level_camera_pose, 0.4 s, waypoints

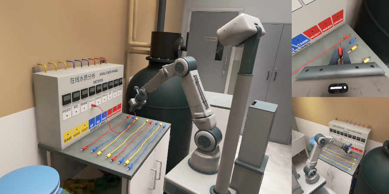R -65 495 1363, -37 77 52, 81 -1 59, 14. Base. Camera 605, 2 28 96, 100 -7 0
R484624591463577552581499559014 B500500500

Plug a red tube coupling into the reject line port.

R478624585448577537558499582000
